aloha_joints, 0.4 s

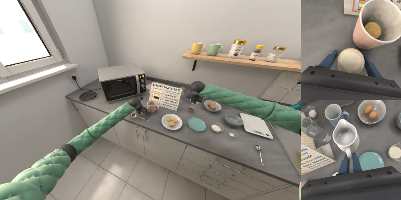R joints 65 59 -72 114 -131 91 88, 774 -373 1069, 38 -27 -88, -59 -81 0, 11. L joints 39 28 -51 102 -141 76 17, 814 40 924, 41 -29 -87, -57 -82 0, 80. Torso joints 821. Base. Head -1 38. Camera 151 -5 1592, 78 -2 -62, -2 -100 0
[0.686, 0.491, -0.885, 1.781, -2.461, 1.324, 0.305, 0.73, 1.136, 1.034, -1.252, 1.995, -2.290, 1.587, 1.537, 0.10, 0.821, 0.000, 0.000, 0.000, -0.023, 0.662]

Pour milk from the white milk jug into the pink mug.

[0.687, 0.494, -0.884, 1.787, -2.461, 1.328, 0.307, 0.73, 1.159, 0.890, -1.257, 2.017, -2.268, 1.722, 1.663, 0.00, 0.821, 0.000, 0.000, 0.000, -0.020, 0.661]
